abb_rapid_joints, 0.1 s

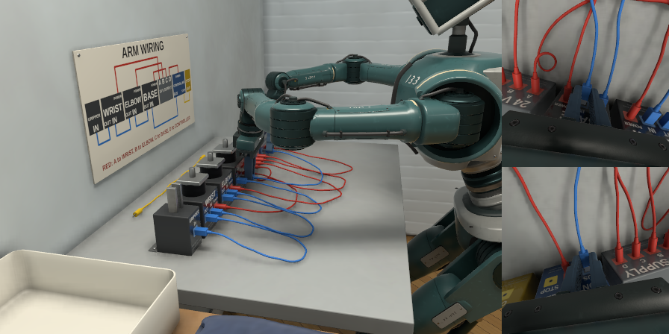R joints 91 46 -92 92 -86 77 -135, 522 -202 58, 9 18 -98, -2 98 17, 14. L joints 91 22 -92 85 -91 79 -117, 520 42 58, 10 -12 -99, 1 99 -12, 14. Torso joints 294. Base. Camera 189 1137 483, 27 -90 -34, -96 -27 -3
T_ROB_R: MoveAbsJ [90.6,46.3,-92.2,91.9,-86.3,77.3,-135.4], vmax, fine, tool0;
T_ROB_R: g_MoveTo 14.3;
T_ROB_L: MoveAbsJ [90.6,21.8,-92.1,84.8,-91.0,79.3,-116.8], vmax, fine, tool0;
T_ROB_L: g_MoveTo 14.1;
Set_torso [294.4];
Set_base [0.0,0.0,0.0];

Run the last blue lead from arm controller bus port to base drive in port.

T_ROB_R: MoveAbsJ [90.5,44.8,-92.0,89.1,-86.0,77.4,-136.8], vmax, fine, tool0;
T_ROB_R: g_MoveTo 0.0;
T_ROB_L: MoveAbsJ [90.4,20.7,-92.0,81.9,-90.9,79.2,-118.7], vmax, fine, tool0;
T_ROB_L: g_MoveTo 0.0;
Set_base [0.0,-0.2,0.0];
